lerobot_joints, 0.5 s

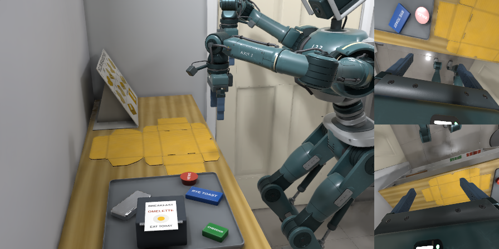R joints 121 28 -93 97 -61 98 -109, 409 -85 1100, 0 0 -100, 0 100 0, 110. L joints 106 44 -93 86 101 -98 42, 510 246 1014, 0 0 -100, 0 -100 0, 110. Torso joints 337. Base. Camera 714 1371 1425, -9 -92 -38, -99 10 -1
{"right_j1.pos": 121.0, "right_j2.pos": 28.0, "right_j3.pos": -92.8, "right_j4.pos": 97.2, "right_j5.pos": -61.3, "right_j6.pos": 98.1, "right_j7.pos": -109.4, "right_grip.pos": 100, "left_j1.pos": 105.6, "left_j2.pos": 44.4, "left_j3.pos": -93.3, "left_j4.pos": 86.2, "left_j5.pos": 100.7, "left_j6.pos": -98.3, "left_j7.pos": 42.3, "left_grip.pos": 100, "t1.pos": 337.0, "forward.pos": 0.0, "left.pos": 0.0, "turn_left.pos": 0.0}

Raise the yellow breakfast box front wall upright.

{"right_j1.pos": 121.0, "right_j2.pos": 28.0, "right_j3.pos": -92.8, "right_j4.pos": 97.2, "right_j5.pos": -61.3, "right_j6.pos": 98.1, "right_j7.pos": -109.4, "right_grip.pos": 100, "left_j1.pos": 105.6, "left_j2.pos": 44.4, "left_j3.pos": -93.3, "left_j4.pos": 86.1, "left_j5.pos": 100.7, "left_j6.pos": -98.4, "left_j7.pos": 42.2, "left_grip.pos": 100, "t1.pos": 337.0, "forward.pos": 21.9, "left.pos": -18.8, "turn_left.pos": 2.7}
